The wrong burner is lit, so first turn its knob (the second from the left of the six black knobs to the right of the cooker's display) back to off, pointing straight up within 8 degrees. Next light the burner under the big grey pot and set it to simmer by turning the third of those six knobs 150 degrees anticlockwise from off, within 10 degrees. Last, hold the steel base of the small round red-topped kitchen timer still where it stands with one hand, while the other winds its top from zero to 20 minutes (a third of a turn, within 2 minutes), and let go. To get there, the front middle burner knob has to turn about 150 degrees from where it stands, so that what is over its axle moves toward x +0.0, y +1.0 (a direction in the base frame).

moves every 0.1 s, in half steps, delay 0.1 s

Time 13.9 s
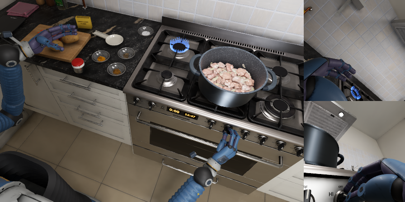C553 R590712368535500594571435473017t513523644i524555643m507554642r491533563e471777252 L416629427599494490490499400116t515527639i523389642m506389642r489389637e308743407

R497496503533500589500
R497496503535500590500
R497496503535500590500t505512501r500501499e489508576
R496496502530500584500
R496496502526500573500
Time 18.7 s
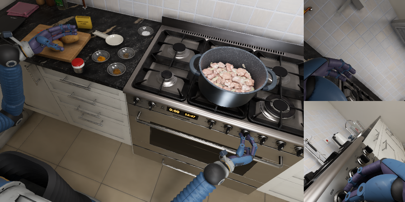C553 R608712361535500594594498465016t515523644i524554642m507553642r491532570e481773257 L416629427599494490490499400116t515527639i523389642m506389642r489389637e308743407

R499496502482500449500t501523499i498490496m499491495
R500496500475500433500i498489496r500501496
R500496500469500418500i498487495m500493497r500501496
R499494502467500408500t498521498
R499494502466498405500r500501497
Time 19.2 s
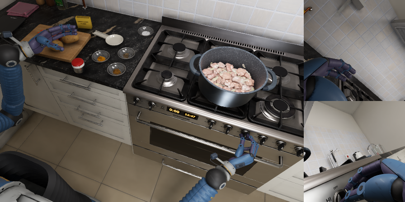C553 R608713361535501594580448470011t517526645i524554642m506550640r491533564e483771248 L416629427599494490490499400116t515527639i523389642m506389642r489389637e308743407

R499494502465498404500t498522498m500495498r500501497
R499494502465498404500e549468494
R499496502465498404500t497522498r500501497
R499496502465498404500
R499494502465498404500
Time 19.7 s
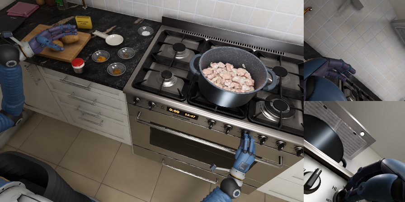C553 R608713361535500594502400499011t517527645i524554643m507550641r491534559e497761243 L416629427599494490490499400116t515527639i523389642m506389642r489389637e307743407

R499494502464498406500t497521498r500502499
R499494502464500406500
R499494502464500406500
R499494502466498412500
R499494502468498425500e549444478
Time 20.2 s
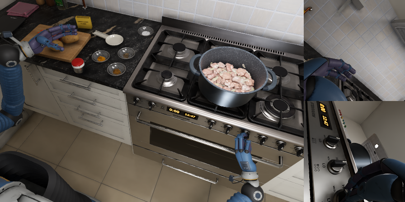C553 R608713361535499594428436527011t516527645i524554643m507550641r491536558e512746236 L416629427599494490490499400116t515527639i523389642m506389642r489389637e307743407

R499494502476500441500
R499494502483500458500
R499494502489500476500
hold
hold
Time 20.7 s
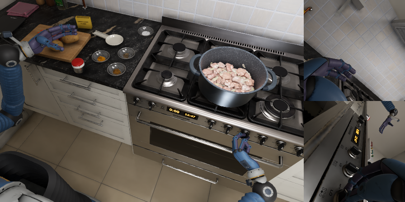C553 R608713361535500594409474533011t516527645i524554643m507550641r491536558e517739233 L416629427599494490490499400116t515527639i523389642m506389642r489389637e307743407

R498494499498500499500t498517499i498489495m499496498
R498494496t499506500i499496498m500498499
R493494489t500499500i500501500m501500500
R491494480m501500500
R485492465502500504500t500499500m500501500
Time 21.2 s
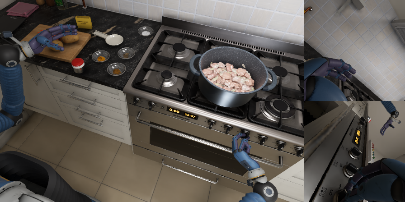C553 R607713360534500594409475533013t516525645i524556643m507551642r491536558e517739231 L416629427599494490490499400116t515527639i523389642m506389642r489389637e307743407

R481492451505500512500t500499500i500501500
R479490447510500526500t500497500i500504500m499505500r500499502
R479486449515500538500t500493500i500507500m500510500r500497507
R482484459515500538500t499490500i500509500m500513501r500496508
R487486471512500530500t499489499i500510499m500513500r500497508
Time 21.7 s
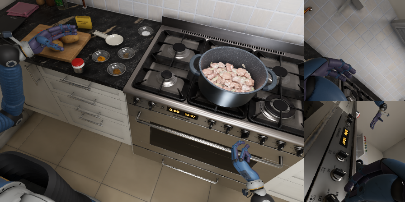C553 R604711349535500594415457531021t516522645i524560643m507557641r491535561e510744225 L416629427599494490490499400116t515527639i523389642m506389642r489389637e307743407

R493488484507500516500t500489499i500510499m500511500r500499506
Rt500492499i500508500m500508500
R498496499502500501500r500500502
Rt500499500
hold
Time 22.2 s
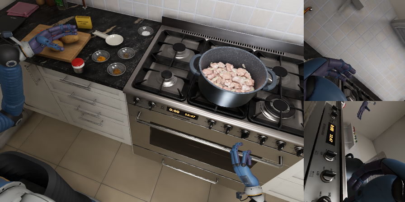C553 R602710345535500594423443529051t515508644i524574642m507574642r491532570e506747223 L416629427599494490490499400116t515527639i523389642m506389642r489389637e307743407

R487488500502494504500t500497500i500503500m500504500 Lt500497501i500504500m500503500r500503500
R469476500503482515500t500493499i500507500m500507500 Lt500496502i500505500m500505500r500505500
R444462506504468527500t500491499i500510500m500510500 Li500505500m500505500r500505500
R418450515504456537500t500490498i500510500m500510500 Lt500496501i500504500m500505500r500505500
R399444523501452542500t500490498i500510500m500511500e507492501 Lt500491503i500503501m500501500
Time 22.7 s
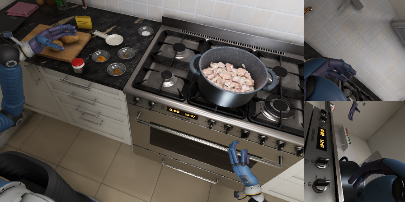C553 R593705346519502598428432515068t515500643i524583642m507583642r491532570e508745222 L416629427599494490490499400113t515523640i523395642m506394642r490394637e307743407

R392444531499456543500t500490501i500510500m499510500 Lt500498500i500501500m500501500r500501500
R390450536495460540500t500489500i500510500m499510500 Lt500501500i500501500m500501500
R389454541492464538500t500493500
R386456544489468535500t500494498m500503500
R387458547489472532500 Lr500501500
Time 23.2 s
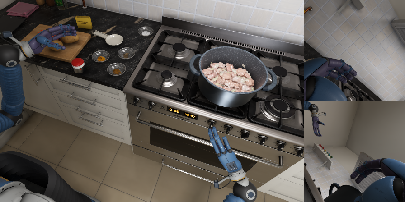C553 R566694354483506598454411497096t515486643i524597643m506597642r491532570e508743220 L416629427599494490490499400109t515520641i523397642m506397642r490396637e307743406

R388460548487476531500t500498499
R387464550485478531500e511490499
R386466551483480530500t500500499e516486500
R386468554482482529500e523478503
R388466555480482528500t500501500e529470506
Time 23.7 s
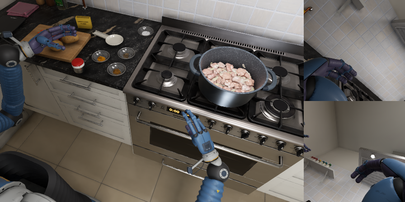C553 R532684369458511590484401504099t515484641i524597643m506598642r491532570e513737217 L416629427599494490490499400108t515520641i523397642m506397642r490397637e308743407

R386470557477484528500e533468514
R388472558476488527500e539464519 L492502504503498505500
R387474560474490525500e544460526 L486510514507496516500
R385474561474492525500e549456538 L478518526513492531500
R387474562473492524500e553452549 L472524537520488545500
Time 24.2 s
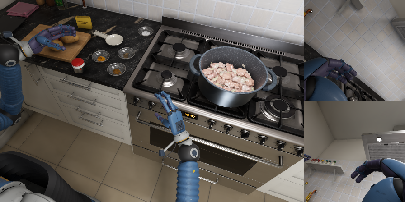C553 R502678384444517581508404526098t515485641i524597643m506598642r491532570e523727223 L415631429600502492492502400108t515520641i523397642m506397642r490397637e301738411

R392478562471494523500 L473532540522488552500
R401480558471498523500 L476530535521490551500
R407482553472500521500 L482528529519492546500
R418484549475500518500 L484524526516494544500
R425486547476502517500 L488522524515496541500
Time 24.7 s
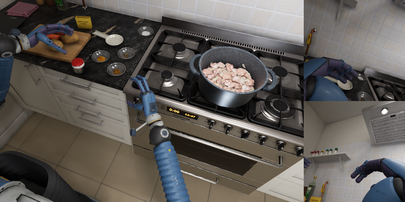C553 R474674399436524573526417550098t515485641i524597643m506598642r491532570e536714240 L409642439590544505497518402108t515520641i523397642m506397642r490397637e285720421

R428488547476502517500e528474582 L491522521514496540500
R427488548473504517500e516494594 L493522518514498540500
R424488549470504517500e499524605 L494522516513498541500
R420490553468506520500e481550624 L497526516513498544500
R411492561463510524500 L500532518514498553500
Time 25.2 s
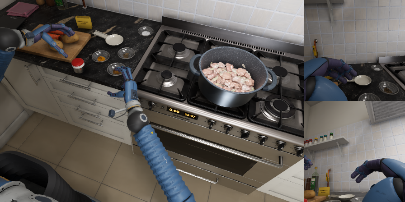C553 R455673412433530568540438567098t515485641i524597643m506598642r491532570e538717265 L406651445567573515491528404108t515520641i523397642m506397642r490397637e281704428

R405494569457512527500 L503534518514500558500
R406496570454514527500 L507532516513502557500e520428526
R414502567454518527500 L508530512511502550500
R422506563458518523500e429526656 L508524506508502540500
R432510558468514517500e429524628 L506516502504502527500
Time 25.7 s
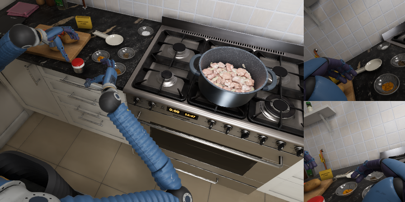C553 R432674429432538562560480578098t515485641i524597643m506598642r491532570e522729309 L406661451526593524476531408108t515520641i523397642m506397642r490397637e286687434

R448512551482508509500e432530589 L502504501501500514500
R464510535
R483504517 L498496496
hold
hold
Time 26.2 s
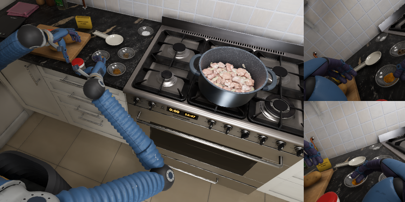C553 R422677439433541561564492576098t515485641i524597643m506598642r491532570e512733322 L406663451517595525473529408108t515520641i523397642m506397642r490397637e288685435

R500498497
hold
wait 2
R503498497 L500494497
hold
hold
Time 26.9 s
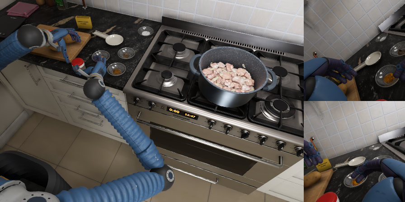C553 R422678439433541561564492576098t515485641i524597643m506598642r491532570e513733321 L406663451517595525473529408108t515520641i523397642m506397642r490397637e288685435

hold
R485506506t500502500i500498500m500497500 L498512496488500508500t500498500i500502500m500503500r500503500
R473516514t500503503i500496500m500495500 L499528494475500518500t500495500i500506500m500506500r500505500e508480506
R462524521t500503502i500496500m500495500 L501542498465500523500t500493501i500504500r500505500e502456510
R458528525i500496500m500495500 L500548500465500523500t500496500i500504500m500505500r500505500e492446509
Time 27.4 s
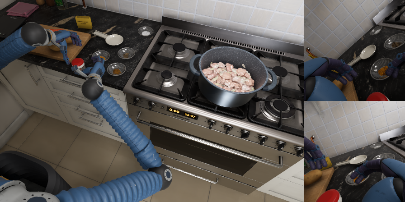C553 R418681442433541561564492576092t515487643i524594642m506593642r491532570e509736324 L406669450507599510471512405098t515515642i523402642m506402642r490401637e289681436

R457530527t500499498i500496500m500495500 L500550497477500515500t500497500i500504500m500505500r500505500e483458504
R459532528t500500499i500496500m500495500 L497546497t500499501i500505500e470474499
R464526525t500502500i500495500m500495500 L497536497t499499502e474486497
R469522521t500507499i500495500m500495500 L498524496t499497502i500501500e481492498
R479516516t500508499i500495500m500495500 L500512497t500488500i500507500m500504500e490498500
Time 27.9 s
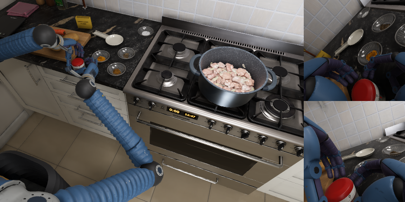C553 R408689449433541561564492576082t515489643i524587642m506585642r491532570e500741328 L405681449500600500470500405090t515512644i523407642m506407642r490406637e284673437

R485510511i500495500m500495500 Lt501500500i501500500m500501500
Ri500495500m500495500 L500498497t500501498i500498500m500499500
Rt500498500i500495500m500495500 L500496497t500504498
R500496497i500495500m501500500 Lt500498498
Rt500506501i500498499m500498499 Lt500499499
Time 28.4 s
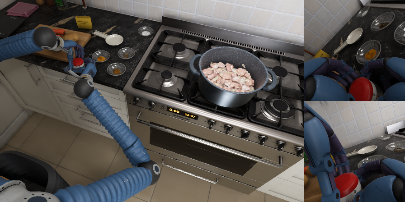C553 R406691451433541561564492576073t515492642i524580643m506580642r491532570e498742330 L405681449500600500470500405088t515510642i523407642m506407642r490406637e283673437

Rt500518504i499495499m500494498r500500497
Rt501528505i499490498m500488497r500500496 Lt500497499i500503500m500504500r500504500
Rt501527504i499486497m500486496 Lt500494500i500507500m500507500r500507500
Ri499485497m500485496r500501496 Lt500491501i500509500m500510500r500509500
Lt500490502i500499500m501500500r500510500
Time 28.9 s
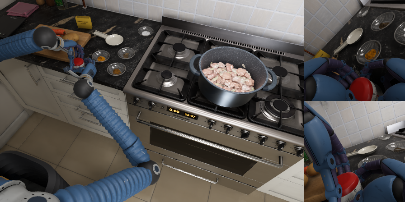C553 R406691451433541561564492576067t514498643i524580642m507580642r491532566e498743330 L405681449500600500470500405077t515503642i523411642m506412642r490413637e283673437

Rr500501496 Lt500490502m500498500r500511500
Rr500501497 Lt500489502r500511500
Lt500489501r500510500
Rr500501497 Lt500490500
Lt500499500i500501500m500501500r500490500
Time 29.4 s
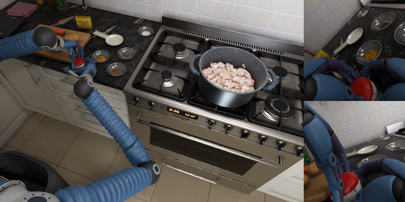C553 R406691451433541561564492576067t514498643i524580642m507580642r491534561e498743330 L405681449500600500470500405064t515488644i523409642m506410642r489426638e283673437

Rt502523504r500501497 Lt500495501i500507500m500505500r500491499
Lt500484501i499513499m500508499
Lt501473500i499518498m500510498
Lr500503500
Lt502473500i499519498m500512498r500504500
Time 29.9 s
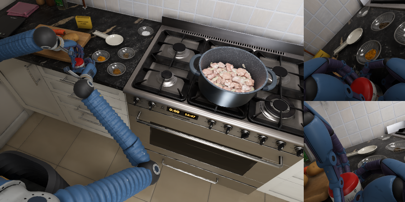C553 R406691451433541561564492576065t515501645i524580642m507580642r491535558e498743330 L405681449500600500470500405057t515483645i523411642m506412642r489418637e283673437

Lr500504500
Lr500503500
Rt502519502i498485497m499484496r500501500 Lr500501500
L500498497500502500500r500498500
L500498497500512500500
L498498499500522500500
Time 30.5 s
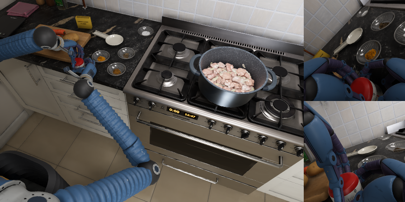C553 R406691451433541561564492576065t515500644i524580642m506580642r491536558e498743330 L405681449500600500470500405056t515483645i523412642m506412642r489421637e283673437

L497498500500534500500r500502500
L496498499500544500500
L494498501501548498500
Rt501520502m500486496 L496498502501548498500i498519498r500498500
L497498500500548500500e471510492
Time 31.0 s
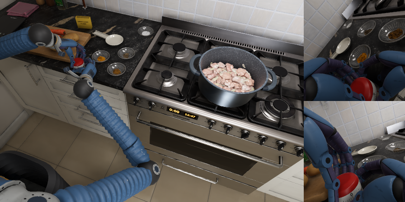C553 R406691451433541562565492576066t515499644i524580642m506579642r491536558e498743330 L404681450500600500438500421056t515483645i523412642m505412642r489422637e275675435

L497498500500550500500
Ri499486498m500486497 L497498500500550497500r500502500
L499498502500548497500
L499498502500548500500
L499498502500548500500r500498500
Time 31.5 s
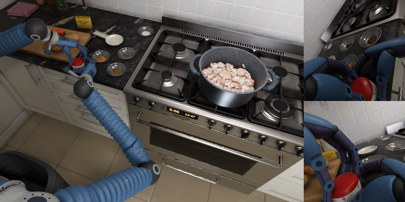C553 R406691451433541562565492576067t515498643i524580642m506579642r491536558e498743330 L404681451500600500410500455056t515483645i523412642m505413642r489422637e270677433

L499498502498548499500
L499498502498548499500
L502498501500550500500r500502500
L502498501500550500500e516508503
L502498501500548500500
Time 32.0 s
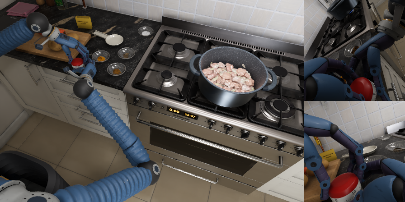C553 R406691451433541562565492576067t515497643i524580642m506579642r491536558e498743330 L403681452500600500400500494056t515483645i523412642m505413642r489420637e272680433

L500498500500548500500r500498500
R500498500 L502498501500548500500
L502498501500548500500
L502498501500550500500t503474500r500502500
L503498500500550500500
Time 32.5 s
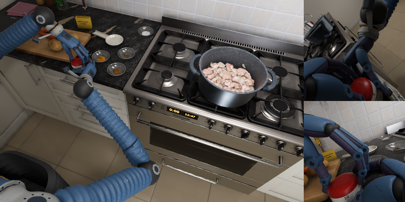C553 R406691451433541562565492576067t515497643i524579642m507579642r491536558e497743329 L404681453500600500409500541056t514483645i522412642m505413642r489420637e280681435

L503498500500548500500
L503498500499546502500r500498500
L503498500499540502500
Rt501521503i498488498 L503498500500530500500e529494506
L500498497500518500500t503472500r500502500
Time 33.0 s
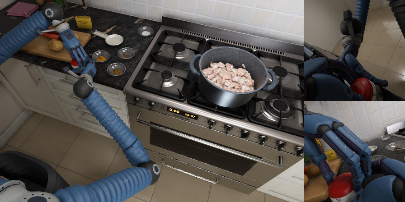C553 R406691451433541562565492576067t515497643i524579642m507579642r491536558e497743330 L404681454500600500430500571056t514484645i522413642m505414642r489420637e288682436

hold
L500498497
Lr500498500
hold
Rt501510502i500494499m500493498 L498496496t501486500i499509499m501505499r500499500
Rt500501500i500500501m500499500 L500494497t500500499i500500501m500501500r500502500
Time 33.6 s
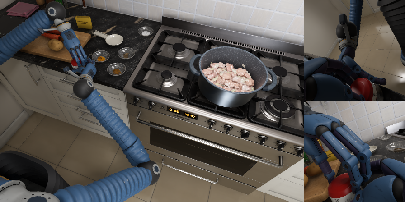C553 R406691451433541562565492576068t515496643i523580642m506579642r491536558e497743330 L405681454500600500436500577057t515485645i522413642m505414642r489420637e290680437

Rt500499501i500501500m500501500 L500484497t500501500i500499500m500499500r500501500
Rt499499503 L498468496
R506492492t500500502i500501500m500501500 L495448493504496498500t500500501i500499500m500499500r500498500
R514482483t500498498 L492432491508488494500t500508499i500496500m500496500r500495500
R527472473t500495498i500505500m500505500r500500501 L484420485512480489500t500516498i500493500m501493500r500492500
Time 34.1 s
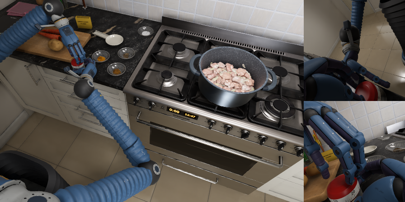C553 R407690450433541561564492576072t515494645i524581643m507581643r491536558e498742329 L404674454501600501434500575060t514486645i522411643m505412642r489420637e290678437

R538460464t500491498i500510500m500510500r500498506e538478479 L477414478515474484500t501516497i500495500m501495500
R545454454t500492498i500511499m500512499r500496508e547472474 L469416472517470483500i501499500m501499500
R548454454t500494498r500497508e547472471 L460422464520470482500m500502500
R548456454t500499499r500498506e545474470 L458438463518474484500i500502500
R547452456e545472470 L464454468513480487500i500503500m500503500
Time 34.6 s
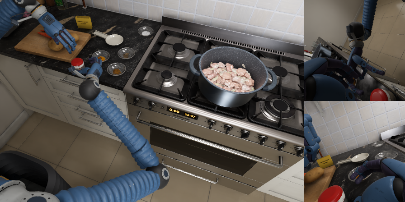C553 R419679439433541561565492576095t515484641i524594642m507594642r491532568e510735322 L396652447514597520417501555081t515503642i523407643m506408642r489413637e273670435

R543458460t500503500r500500502e540474473 L477474478506486492500
R534466468r500500501e531480479 Li500503500m500503500
R521480481t500502500r500500501e518488484 L500496497i500503500m500503500
R509488492t500500501
Li500503500
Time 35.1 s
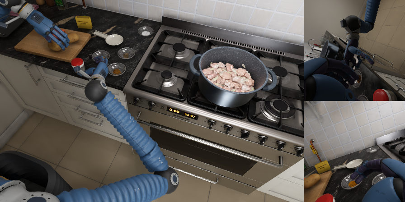C553 R426672433433541561564492576092t515488643i524594642m507594642r491531570e517730318 L393649445516596524413502550077t515503642i523411643m506413642r489413637e269669434

Lt500501500
hold
L500496497
hold
hold
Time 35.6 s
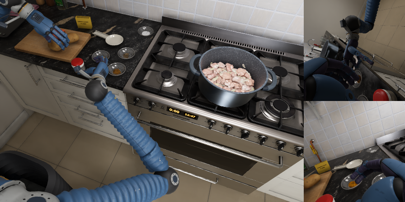C553 R426673433433541561564492576091t515488644i524594642m507594642r491531570e517730317 L393649445516596524413502550077t515504642i523413643m506413642r489413637e269669434

hold
hold
hold
hold
hold
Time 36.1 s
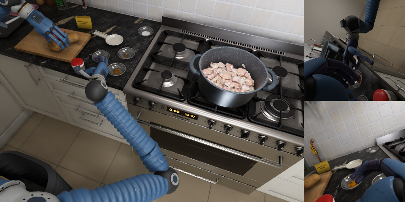C553 R426673433433541561564492576091t515488644i524594642m507594642r491531570e517730317 L393649445516596524413502550077t515504642i523413643m506413642r489413637e269669434

hold
hold
hold
hold
hold
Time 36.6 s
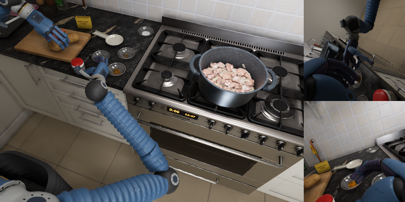C553 R426673433433541561564492576091t515488644i524594642m507594642r491531570e517730317 L393649445516596524413502550077t515504642i523413643m506413642r489413637e269669434

done
